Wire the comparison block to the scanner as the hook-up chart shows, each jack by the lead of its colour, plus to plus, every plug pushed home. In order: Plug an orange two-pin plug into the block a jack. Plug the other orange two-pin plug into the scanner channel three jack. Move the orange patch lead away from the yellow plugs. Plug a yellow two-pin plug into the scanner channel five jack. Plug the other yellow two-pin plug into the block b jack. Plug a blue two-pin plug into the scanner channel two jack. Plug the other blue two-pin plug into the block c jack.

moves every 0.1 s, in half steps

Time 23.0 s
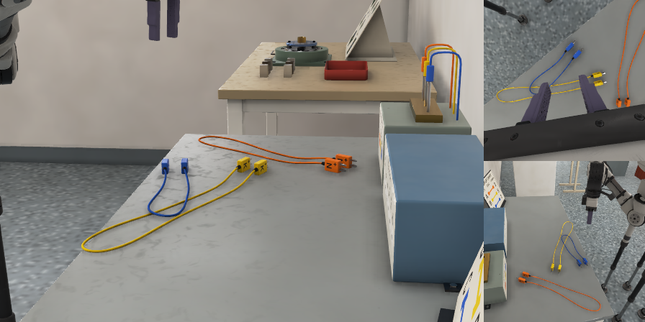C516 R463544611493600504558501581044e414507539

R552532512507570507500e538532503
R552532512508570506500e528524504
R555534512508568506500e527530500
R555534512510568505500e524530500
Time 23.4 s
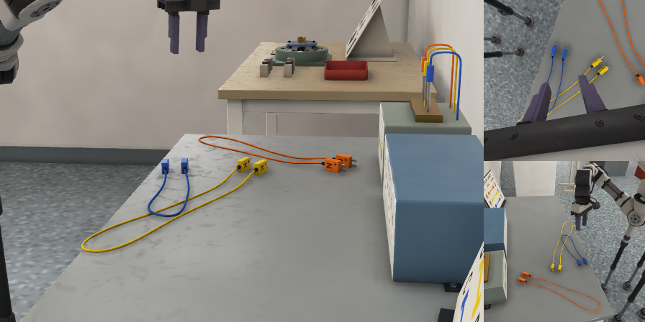C516 R474551614493599514590501544044e421513539

R556534514511568503500e520528498
R556534514511570500500e519534496
R558532512511570500500e516530496
R558532512511568498500
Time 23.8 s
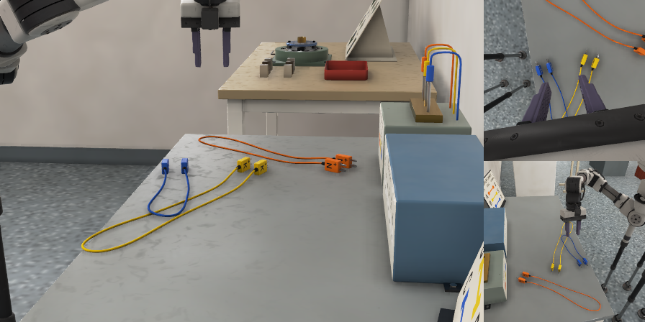C516 R486558617500597524600501494044e425519539

R559532511511568498500
R558532509510570496500
R559532508510570493500e507508502
R560530510509568492500e513516502
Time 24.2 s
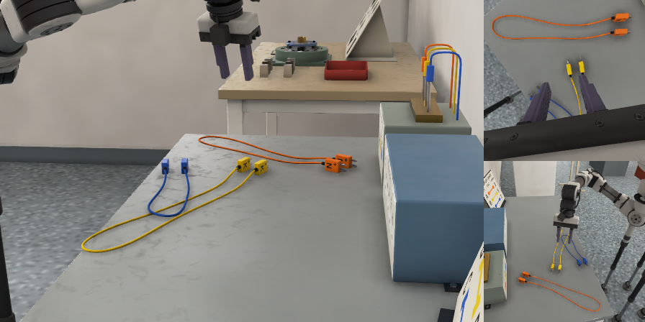C516 R498565619516595527585500447044e426520539

R562532508509568492500e514508506
R561532507507570490500e515494513
R559532505506570489500e522506515
R559530505505570487500e527502521
